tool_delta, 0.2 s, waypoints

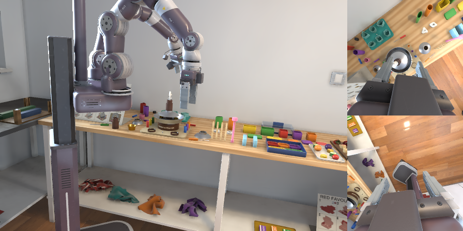R 68 201 967, 0 100 0, -35 0 -94, 94. L 52 152 1652, 27 93 26, 51 9 -85, 64. Base. Camera 1337, 1 25 97, 100 -6 0

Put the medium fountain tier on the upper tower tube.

R500500500 L516536521501505500500 B500500500
